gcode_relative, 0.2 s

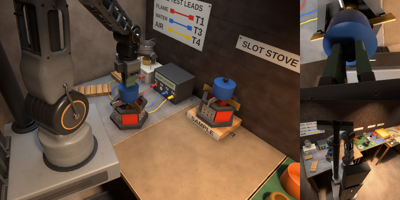R 315 176 1056, 0 0 -100, 12 -99 0, 18. Base. Camera 88 -449 1485, 36 70 -62, 90 -43 4

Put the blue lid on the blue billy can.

G91 G1 X0.1 Y0.2 Z0.6 A0.0 B0.0 C0.0 S35.3
